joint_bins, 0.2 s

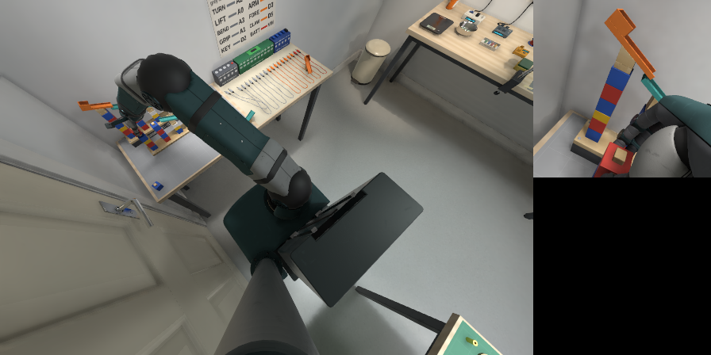R joints -22 49 82 7 28, 708 291 938, 2 31 -95, 100 0 2, 25, tips 15 27 124, 21 66 125, 4 68 125. Torso joints 657. Base. Camera -16 138 1583, 28 -23 -93, -62 -78 0

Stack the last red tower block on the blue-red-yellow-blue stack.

128 131 127 126 128 27 128 128 128 128 128 128 128 128 128 128 128 128 128
